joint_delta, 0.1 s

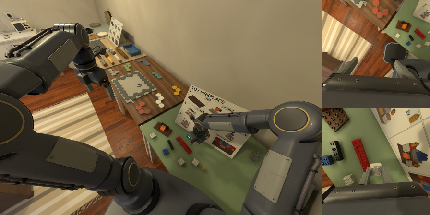R joints -17 54 12 104 -45 41 15, 416 -13 61, 0 0 -100, 75 -66 0, 30. L joints 25 -10 -1 91 -18 90 -28, 285 438 402, 0 0 -100, 0 -100 0, 110. Torso joints 553. Base. Camera 42 34 763, 59 27 -76, 42 -91 0

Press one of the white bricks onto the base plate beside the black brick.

R466559541408504559433470 B500500500
